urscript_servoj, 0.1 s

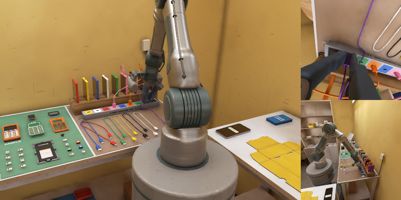R joints -5 32 115 20 17 -38, 588 69 47, 28 12 -95, -40 92 0, 14. Torso joints 171. Base. Camera -764 212 622, 91 -11 -39, -11 -99 3
servoj([-0.0792, 0.5628, 2.0045, 0.3557, 0.2913, -0.6575])
rq_move(215)
set_torso([0.171])
set_base([0.000, 0.000, 0.0000])

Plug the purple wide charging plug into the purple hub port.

servoj([-0.0788, 0.5688, 2.0014, 0.3562, 0.2921, -0.6588])
rq_move(255)
